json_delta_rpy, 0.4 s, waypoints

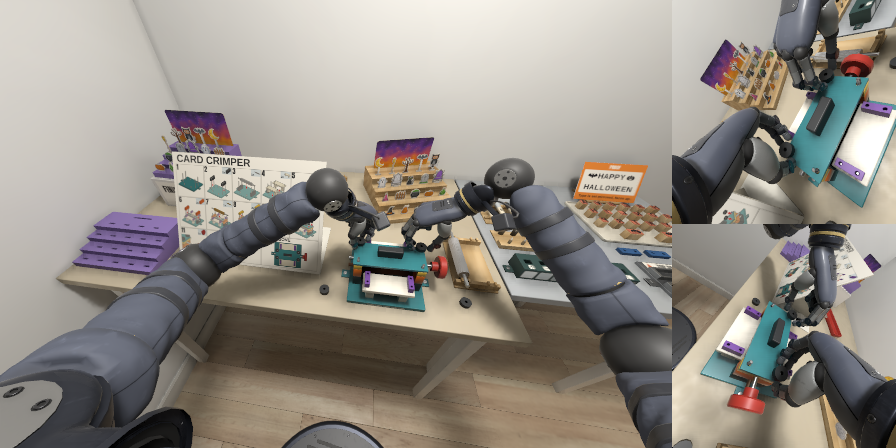R 545 -91 115, 0 0 -100, 4 100 0, 26, tips 14 26 124, 24 67 125, 6 66 124, -10 40 59, -22 40 53. L 527 57 114, 0 1 -100, -90 44 1, 27, tips 14 -25 124, 24 -68 125, 6 -66 123, -10 -40 59, -22 -39 53. Base. Camera 132 21 522, 72 18 -67, 25 -97 0

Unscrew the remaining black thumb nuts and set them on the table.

{"right": {"position": {"x": -0.2, "y": 0.0, "z": 0.2}, "rotation": {"roll": -0.1, "pitch": -0.1, "yaw": -41.2}, "grip": 0.29, "thumb": {"thumb_x": 0.3, "thumb_y": 0.9, "thumb_z": 0.0}, "index": {"index_x": 0.0, "index_y": -0.4, "index_z": 0.1}, "middle": {"middle_x": 0.0, "middle_y": 1.7, "middle_z": 1.2}, "ring": {"ring_x": 0.0, "ring_y": -1.0, "ring_z": 5.2}, "little": {"little_x": 0.4, "little_y": -0.1, "little_z": 5.2}}, "left": {"position": {"x": 0.0, "y": 0.0, "z": 0.5}, "rotation": {"roll": -0.6, "pitch": 0.1, "yaw": -52.7}, "grip": 0.30, "thumb": {"thumb_x": 0.9, "thumb_y": -0.3, "thumb_z": 1.0}, "index": {"index_x": 0.0, "index_y": 0.2, "index_z": 0.0}, "middle": {"middle_x": 0.0, "middle_y": -1.0, "middle_z": 1.6}, "ring": {"ring_x": 0.0, "ring_y": -0.9, "ring_z": 6.0}, "little": {"little_x": 0.2, "little_y": 0.1, "little_z": 4.8}}, "base": {"forward": 0.1, "left": 0.0, "turn_left": 0.0}}
